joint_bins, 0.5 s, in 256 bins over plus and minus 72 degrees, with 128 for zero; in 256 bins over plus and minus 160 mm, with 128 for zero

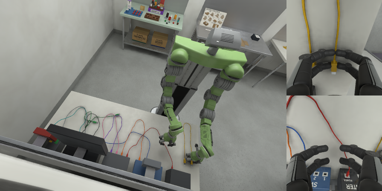R joints -13 -1 52 70 117 149 35, 532 -98 82, 13 0 -99, -12 99 -2, 25, tips 18 -21 131, 18 20 131, -18 20 131, -18 -20 131. L joints -6 6 51 43 139 120 59, 580 149 -1, 6 0 -100, -7 100 0, 0, tips 18 9 131, 18 -6 131, -18 -13 130, -18 14 130. Torso joints 722. Base. Camera 893 -345 1124, -59 -3 -81, -23 96 14

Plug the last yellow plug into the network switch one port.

128 128 128 128 128 128 128 51 128 128 128 128 128 128 128 128 128 128 128 128 129 126 134 128 124 134 124 1 128 117 118 128 143 111 128 143 111 128 113 111 128 128 128 128
